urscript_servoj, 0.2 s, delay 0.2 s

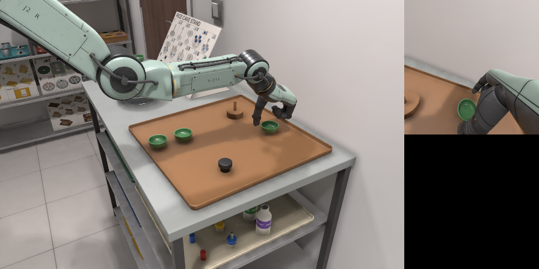R joints 22 35 54 13 -51 3, 787 -204 55, 11 23 -97, 91 -42 0, 55, tips 19 6 149, 19 107 150, 8 52 90, -13 48 80. Torso joints 760. Base. Camera -34 -709 562, 61 61 -51, 69 -72 -3
servoj([0.3782, 0.6129, 0.9416, 0.2275, -0.8932, 0.0571])
rq_move(134)
set_thumb([0.019, 0.006, 0.149])
set_index([0.019, 0.107, 0.150])
set_middle([0.008, 0.052, 0.090])
set_ring([-0.013, 0.048, 0.080])
set_torso([0.760])
set_base([0.000, 0.000, 0.0000])

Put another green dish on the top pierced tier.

servoj([0.3796, 0.6202, 0.8636, 0.2522, -0.8191, 0.0233])
rq_move(184)
set_thumb([0.019, 0.022, 0.149])
set_index([0.019, 0.090, 0.150])
set_base([0.000, 0.000, 0.0003])
